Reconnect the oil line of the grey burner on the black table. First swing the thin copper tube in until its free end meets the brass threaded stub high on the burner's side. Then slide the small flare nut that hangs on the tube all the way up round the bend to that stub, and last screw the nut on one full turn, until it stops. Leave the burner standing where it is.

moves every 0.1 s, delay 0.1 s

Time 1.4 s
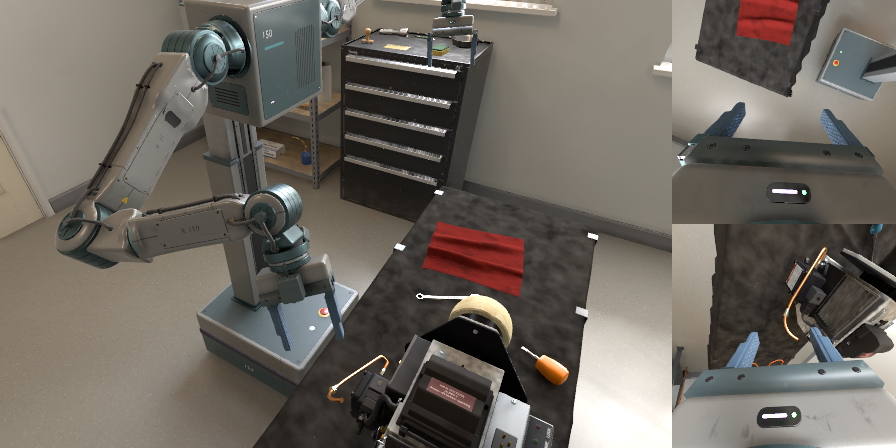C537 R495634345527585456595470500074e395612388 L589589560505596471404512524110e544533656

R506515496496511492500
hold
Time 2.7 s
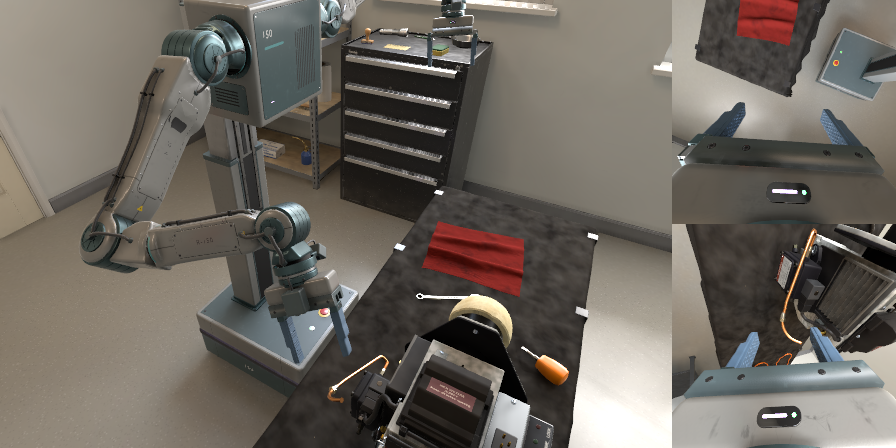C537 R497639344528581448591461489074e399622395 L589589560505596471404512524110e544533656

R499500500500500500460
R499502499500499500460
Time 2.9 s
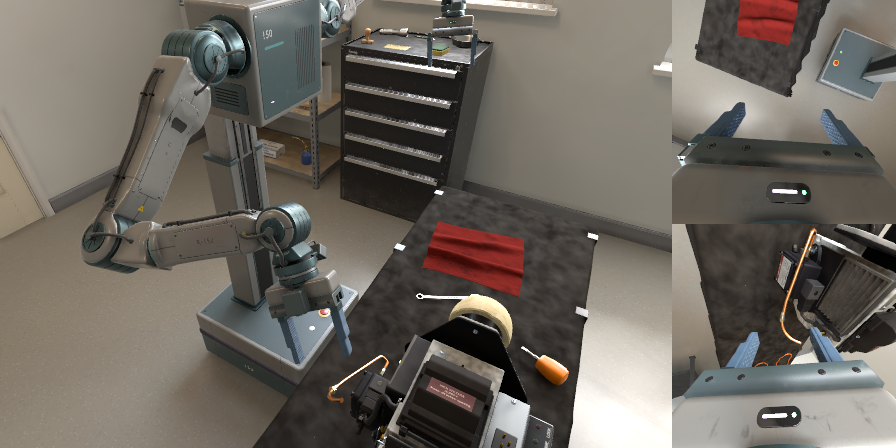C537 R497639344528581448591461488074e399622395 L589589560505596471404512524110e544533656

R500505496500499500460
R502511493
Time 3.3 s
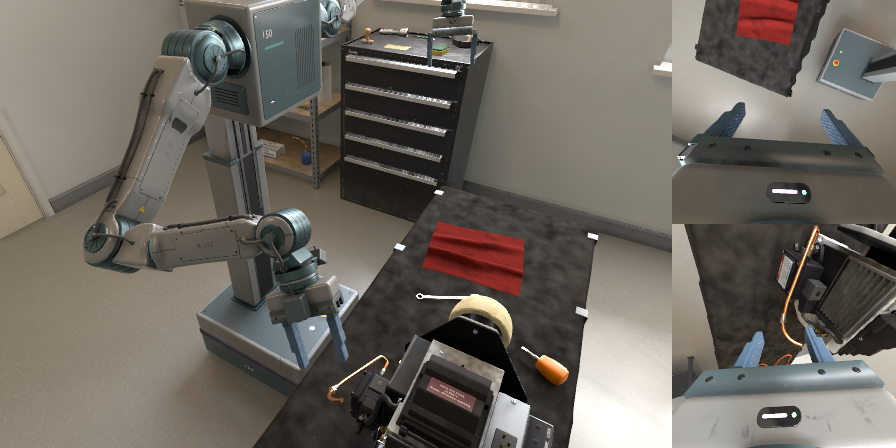C537 R498642342528581448592461489048e399623395 L589589560505596471404512524110e544533656

R505520486
R505520487
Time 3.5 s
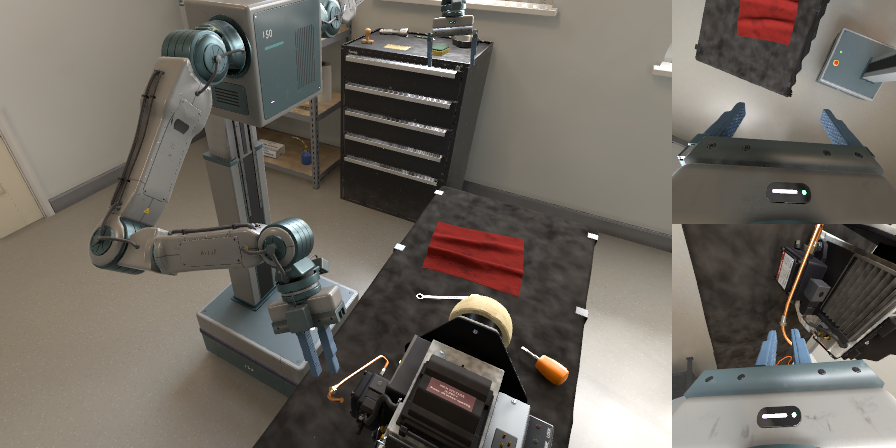C537 R499646340528581448592462489020e401625397 L589589560505596471404512524110e544533656

R505517488
R504512492
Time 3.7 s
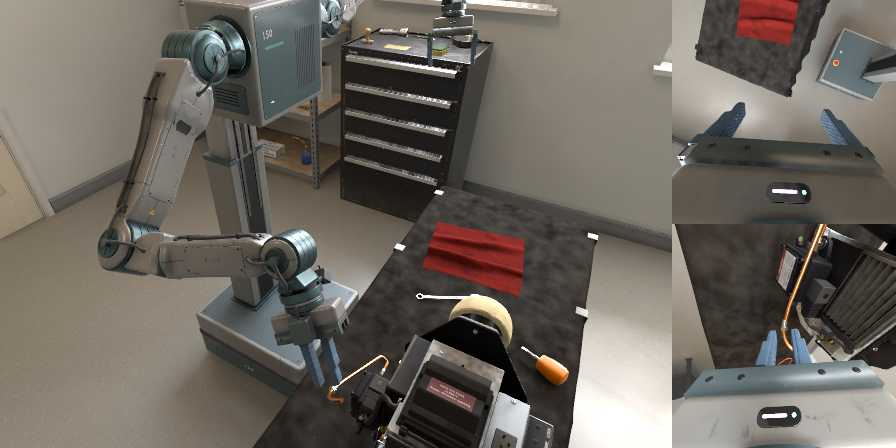C537 R500649337528581448592462489020e403627398 L589589560505596471404512524110e544533656

R503507494
R504502496
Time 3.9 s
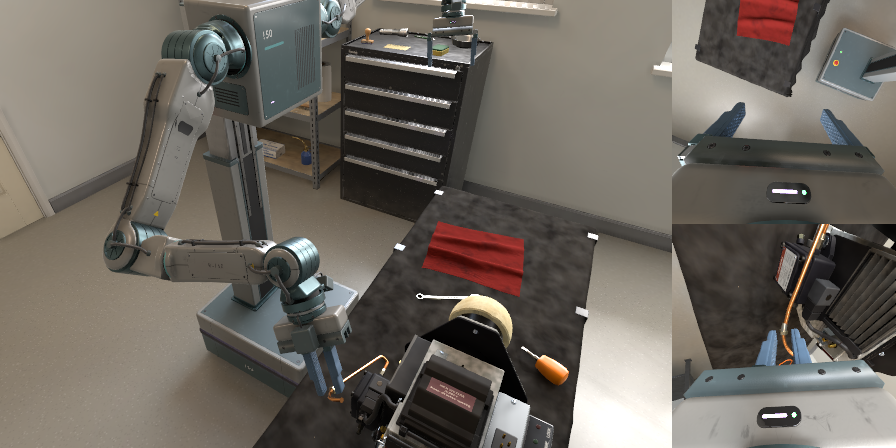C537 R501652336528581448592462489020e405629399 L589589560505596471404512524110e544533656

R506497497
R509493497
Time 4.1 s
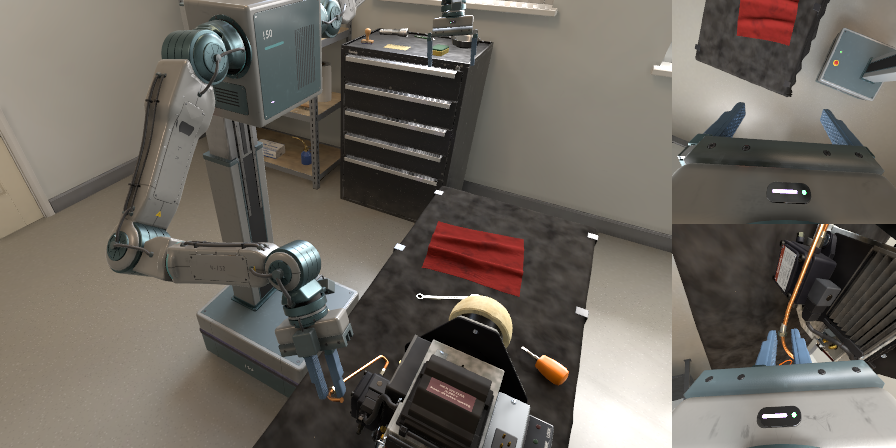C537 R501652335528581448592462489020e406629400 L589589560505596471404512524110e544533656

R511491495
R513491493
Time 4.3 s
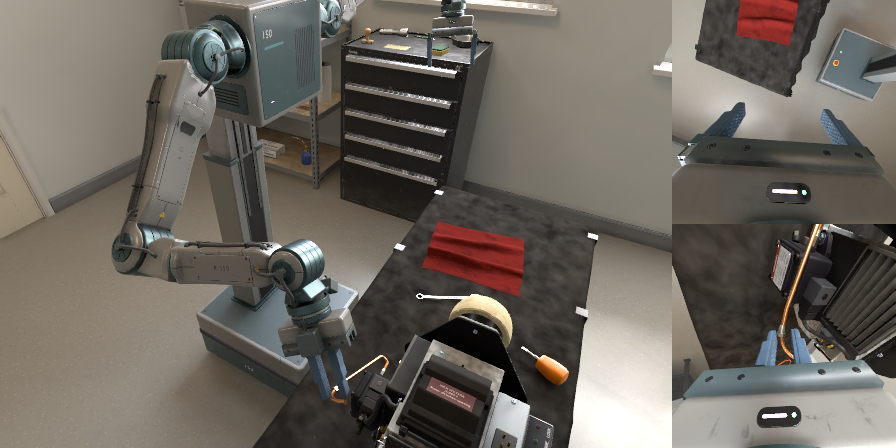C537 R503651334528581448592462489020e408630400 L589589560505596471404512524110e544533656

R515491492
R515492492
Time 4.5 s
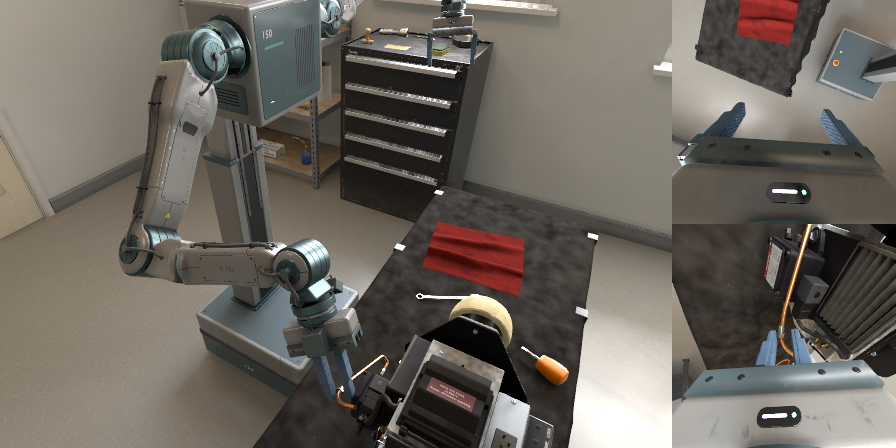C537 R505650333528581448592462489020e411631399 L589589560505596471404512524110e544533656

R515494493
R513495494
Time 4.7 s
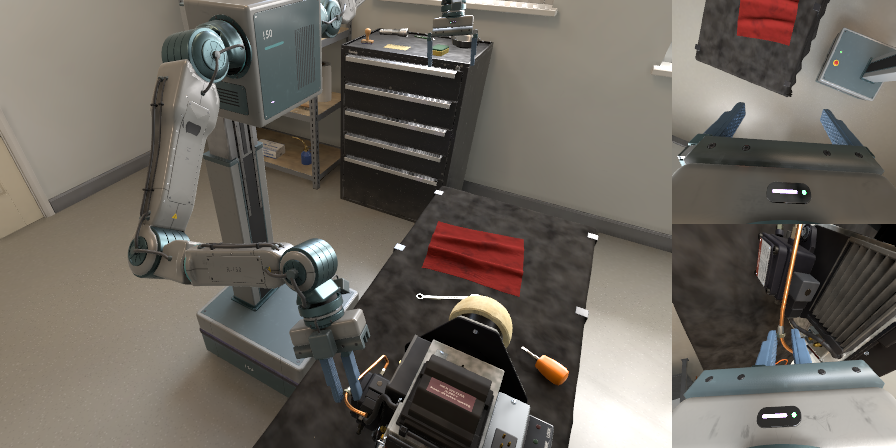C537 R508649332528581448592462489020e415632399 L589589560505596471404512524110e544533656

R510496495
R507497496
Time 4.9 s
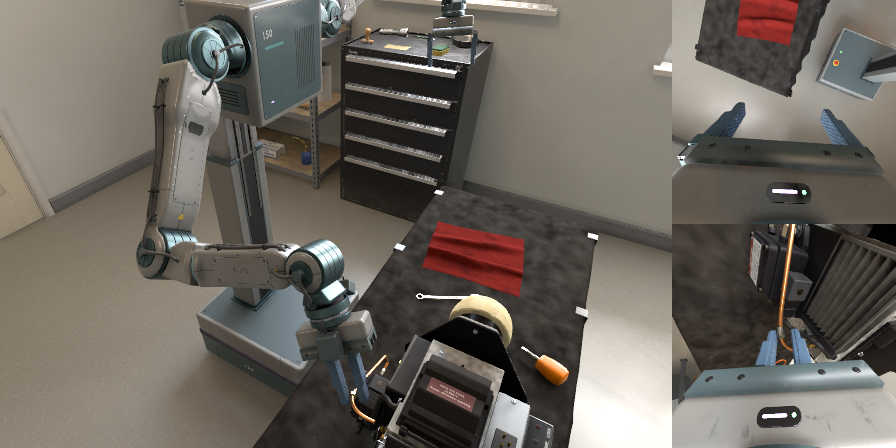C537 R510648330528581448592462489020e419632399 L589589560505596471404512524110e544533656

hold
R498499500
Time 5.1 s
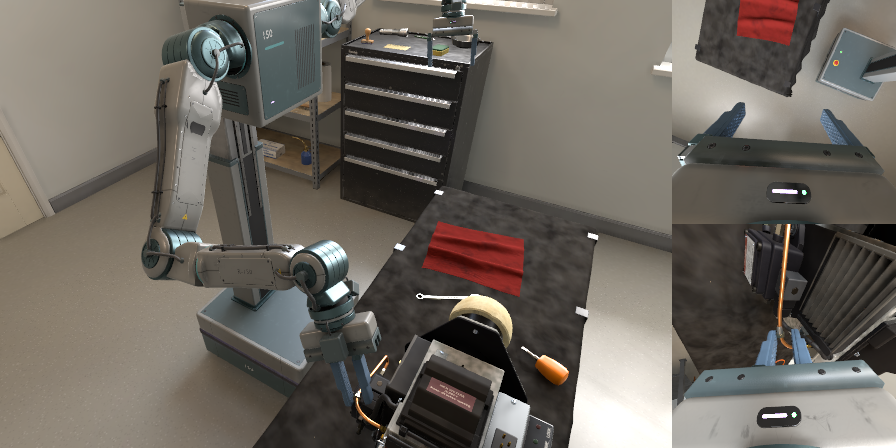C537 R511648330528581448592462489021e421633399 L589589560505596471404512524110e544533656

R496500501
R495499502
